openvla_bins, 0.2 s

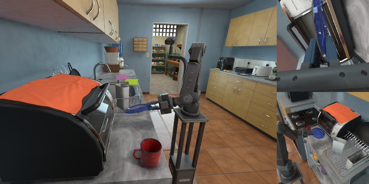R 58 74 669, -97 19 17, 21 98 8, 15. Camera 1353, 2 -95 -32

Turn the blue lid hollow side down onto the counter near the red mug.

125 157 125 147 109 117 0
